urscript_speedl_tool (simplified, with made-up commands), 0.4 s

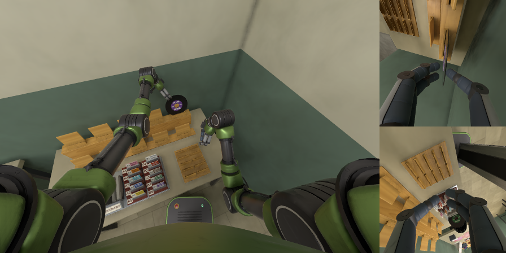R 72 651 335, -27 93 -26, 10 -24 -97, 12, tips 0 -15 145, 12 14 147, -12 14 147. L -153 644 689, 48 87 -8, -34 27 90, 12, tips 0 15 146, 12 -14 146, -12 -14 147. Base. Camera 974, 0 83 55, 100 0 0

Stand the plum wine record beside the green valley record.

right: speedl(in_tool([0.000, 0.001, 0.000, 0.00, 0.00, 0.00]), a=5)
right: rq_move(232)
right: set_thumb([0.000, 0.000, 0.000])
right: set_index([0.000, 0.000, 0.000])
right: set_middle([0.000, 0.000, 0.000])
left: speedl(in_tool([0.002, 0.004, 0.041, 0.00, 0.00, 0.00]), a=5)
left: rq_move(231)
left: set_thumb([0.000, 0.000, 0.000])
left: set_index([0.000, 0.000, 0.000])
left: set_middle([0.000, 0.000, 0.000])
set_base([0.000, 0.000, 0.000])
